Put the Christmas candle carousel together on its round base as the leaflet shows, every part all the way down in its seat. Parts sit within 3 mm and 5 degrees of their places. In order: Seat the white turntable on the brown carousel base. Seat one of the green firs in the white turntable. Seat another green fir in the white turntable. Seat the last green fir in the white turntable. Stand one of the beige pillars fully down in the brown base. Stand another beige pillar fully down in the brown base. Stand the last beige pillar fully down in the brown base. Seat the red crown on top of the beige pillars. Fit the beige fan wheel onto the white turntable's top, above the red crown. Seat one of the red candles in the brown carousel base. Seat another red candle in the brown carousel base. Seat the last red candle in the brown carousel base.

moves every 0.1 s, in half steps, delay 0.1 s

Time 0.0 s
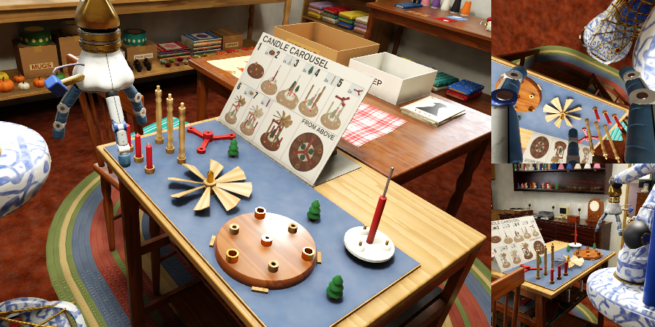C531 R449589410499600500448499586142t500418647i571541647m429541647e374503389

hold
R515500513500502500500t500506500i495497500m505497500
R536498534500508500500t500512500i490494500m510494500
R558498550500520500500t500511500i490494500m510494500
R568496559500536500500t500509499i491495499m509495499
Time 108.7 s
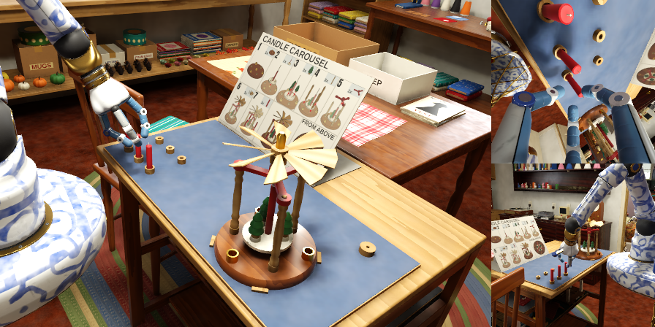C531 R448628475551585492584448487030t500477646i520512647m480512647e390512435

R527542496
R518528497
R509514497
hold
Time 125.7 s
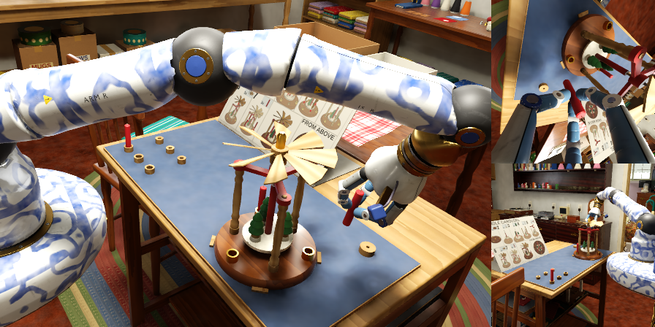C531 R553608395470587540449450570009t500487645i512507646m490506646e492550384

R455580537501476498500e489476557
R454554527e485462545
R464532515498496499500
R480514509
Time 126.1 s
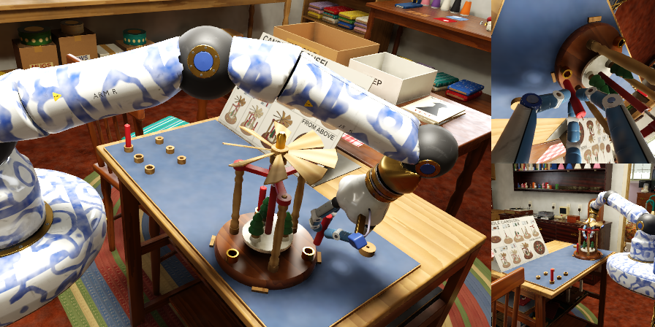C531 R544624401465586536438450561009t500487645i512507646m490506646e489545393

hold
Rt500507497i486495493m512494494
hold
hold
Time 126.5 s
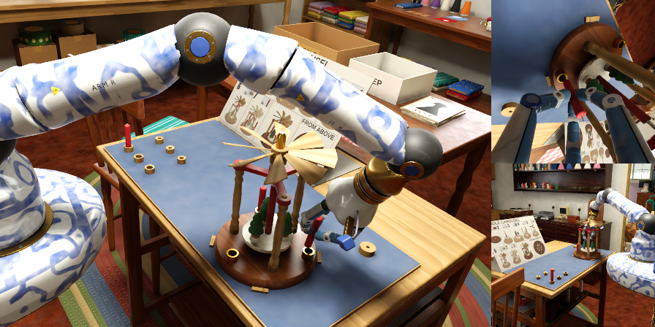C531 R542625402465587535438450561009t500487645i511507646m490506646e489544394

R502502497
R502506494498500499500
R503508492498500496500m513494493
R502508497
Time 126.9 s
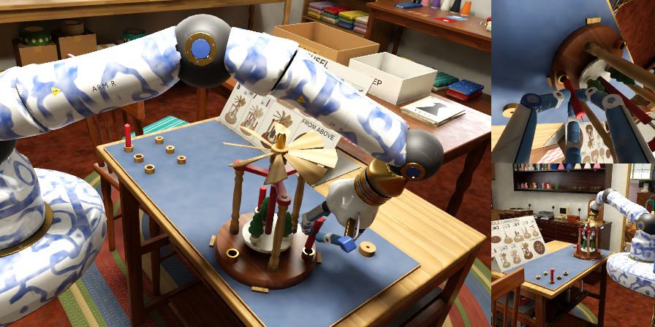C531 R542626401466587534437451561009t500487645i511507646m490506646e489544394

R501508498
R500510500
R500510500
R500510500
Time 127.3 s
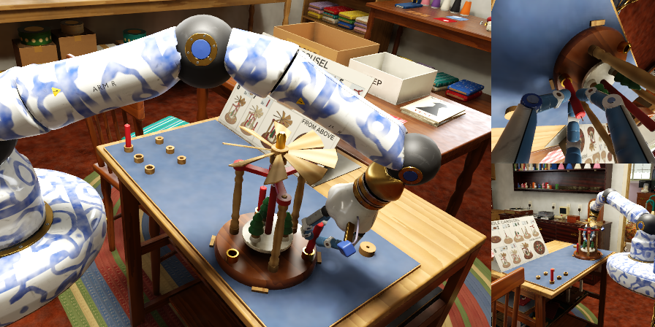C531 R543628401466588534437452561009t500487645i511507646m490506646e489545394

R500510500
R500510500
R500510500
R500510500
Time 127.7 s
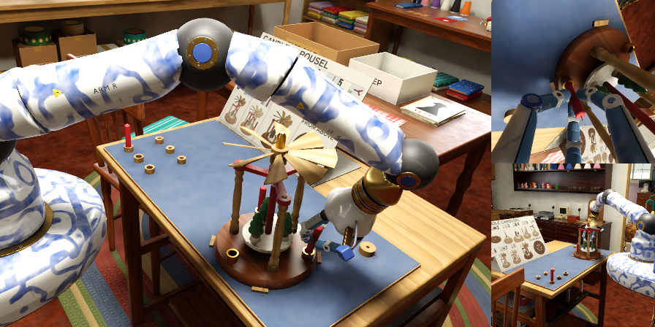C531 R543630401466588534437452561009t500488645i511507646m490507646e489546394

R500498500
hold
R501498498i486494492m513492492
hold
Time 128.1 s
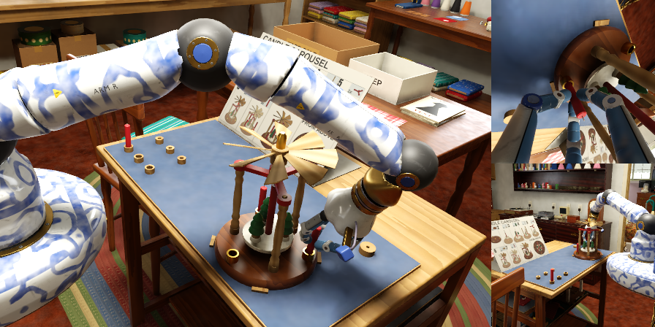C531 R543630401466588534437452561009t500488645i511508646m490507647e489546394

hold
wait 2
R501496498
R501494498
R499494497503500499500
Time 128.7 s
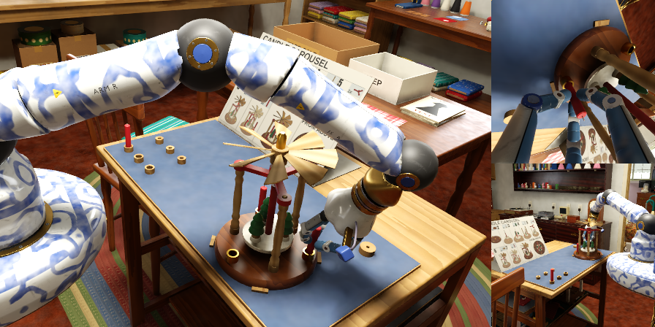C531 R543630401466588534437452561009t500488645i511507646m490507647e489546394

hold
R498502499503500499500
R499508502
R500512500t500506497m514493491
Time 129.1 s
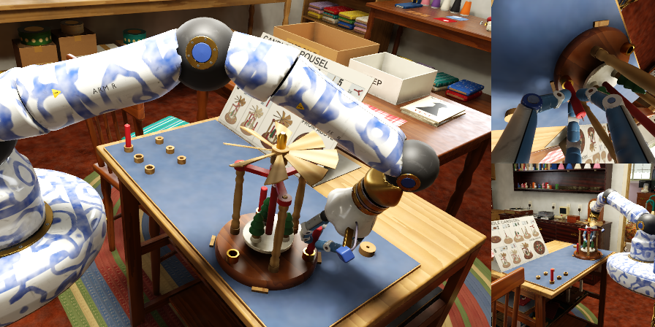C531 R543630401467587536437451560009t500488645i511507646m490507646e489546393

R500512500
R500500500
hold
hold
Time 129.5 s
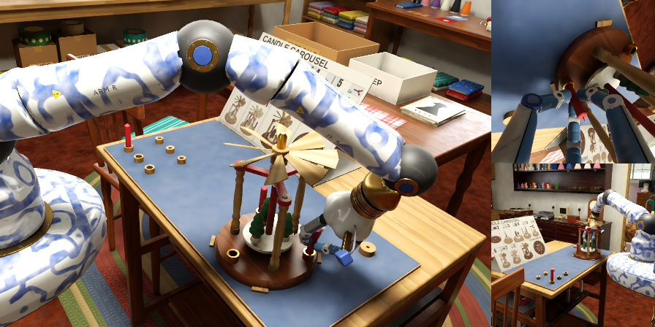C531 R543631401466587536437451560009t500488645i511507646m490507646e489546393

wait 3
Rt500505498i487495493m513493493
Rt500502499i494498497m506497497
Rt500499500i501500500m499500500
hold
Rt500498500i501501500m499501500
Rt500498500i501501500m499501500
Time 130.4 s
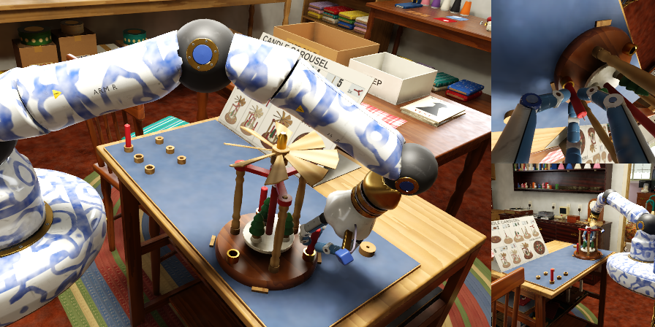C531 R543631401467587536437451560014t500486645i514509646m488508647e489546393

Rt500496500i503502500m497502500
Rt500495501i505502500m494503500
Rt500495501i504502500
Rt500496501
hold
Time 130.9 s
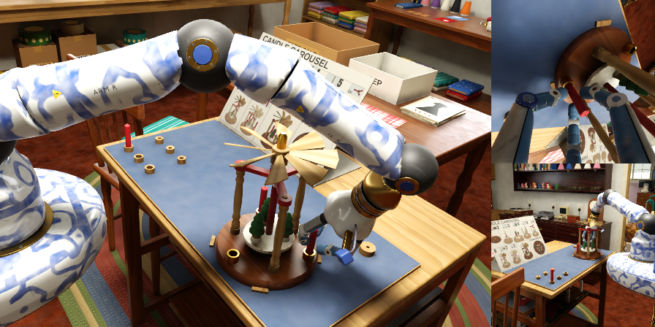C531 R543631401466587536437451560025t500480646i518511646m482511647e489546393

Rm499500500
Ri501500500
Rt500499500
hold
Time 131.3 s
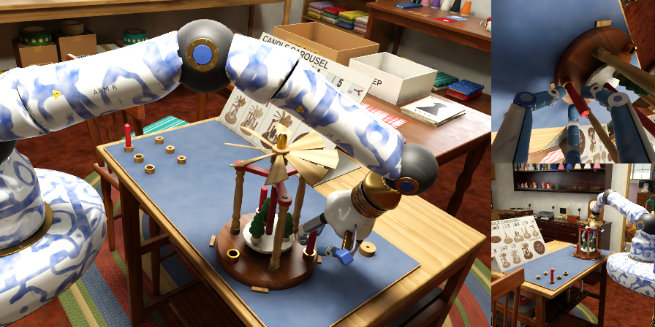C531 R543631401466587536437451560027t500478646i519511646m482511647e489546393

R500498500t500498500i501501500m499500499
R506484494
R513464487m499500500
R520450480
R525444480
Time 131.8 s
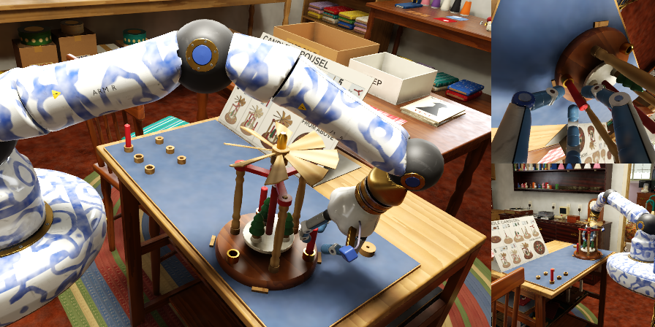C531 R545625399466587536437451560029t500477646i520512646m481511646e490546390

R528456497
R533474519
R529498554
R522520588500502500500
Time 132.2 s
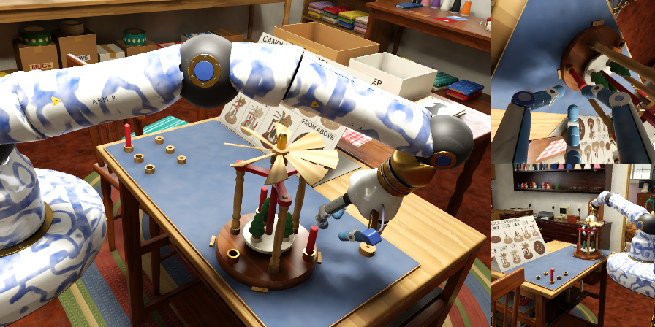C531 R551617400466587535437452560030t500477646i520512646m480511647e492554388

R511528612
R500526621
R489514624503504499500
R481504626
